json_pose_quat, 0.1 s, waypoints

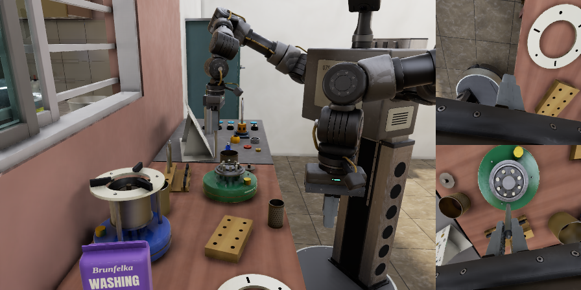R 496 -208 249, 0 0 -100, 58 81 0, 12. L 499 371 182, -1 0 -100, 81 -59 0, 0. Base. Camera 956 796 542, -40 -86 -31, -91 42 0
{"right": {"position": [0.496, -0.208, 0.249], "rotation": [0.002, 0.304, 0.953, 0.000], "gripper": 0.012}, "left": {"position": [0.499, 0.371, 0.182], "rotation": [0.000, -0.892, -0.452, 0.003], "gripper": 0.000}, "base": [0.000, 0.000, 0.000]}

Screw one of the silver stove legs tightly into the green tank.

{"right": {"position": [0.415, -0.170, 0.259], "rotation": [0.000, 0.099, 0.995, 0.000], "gripper": 0.009}, "left": {"position": [0.499, 0.371, 0.181], "rotation": [-0.002, -0.895, -0.447, 0.003]}, "base": [0.000, 0.000, 0.001]}
